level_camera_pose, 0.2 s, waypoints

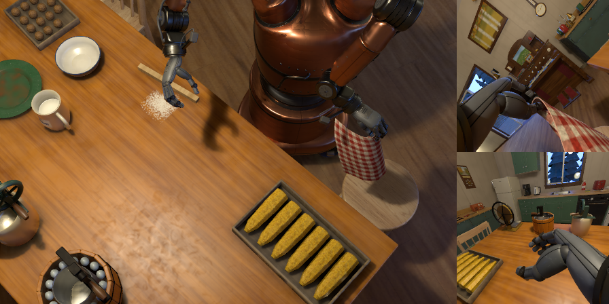R -130 1304 714, 58 57 -59, -72 1 -70, 44, tips 12 11 104, 18 68 106, 4 68 106, -11 69 102. L 416 1468 666, 41 87 -27, -70 49 52, 0, tips 13 -35 103, 17 -47 105, 4 -48 104, -10 -46 101. Camera 2418, -1 92 39, 100 1 0
R468826429558557441428501430044t500500500i500500500m500500500r500500500 L604867417541587473430549552000t500500500i500500500m500500500r500500500

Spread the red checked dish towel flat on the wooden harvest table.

R471826426559556442429501429044 L601855413541588475429548552000t501490496i500508497m500501500
